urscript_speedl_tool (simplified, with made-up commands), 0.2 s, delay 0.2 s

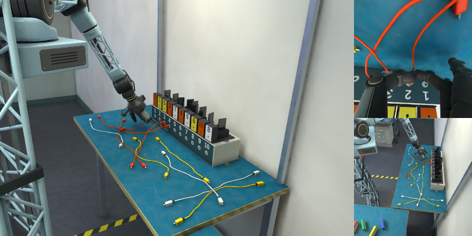R -153 643 1564, 41 86 31, -60 1 80, 0, tips 0 -5 150, 30 96 176, 0 12 163, -30 95 176. Camera 1493, 1 37 93, 100 -4 0

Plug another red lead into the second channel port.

speedl(in_tool([0.000, 0.095, 0.029, -0.40, 0.00, -0.08]), a=5)
rq_move(255)
set_thumb([0.000, 0.000, 0.000])
set_index([0.000, 0.000, 0.000])
set_middle([0.000, 0.001, 0.006])
set_ring([0.000, 0.000, 0.000])
